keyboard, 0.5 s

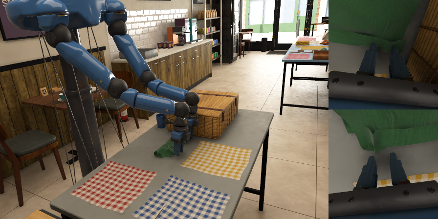R 24 627 1099, -11 99 6, 50 0 87, 28. L 89 628 1252, -12 99 7, 50 0 87, 28. Base. Camera 1451, -3 34 94, 100 7 0

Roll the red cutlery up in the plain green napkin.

R> a14 r41 w8 k1 l2 L> a13 r40 w5 k1 l1
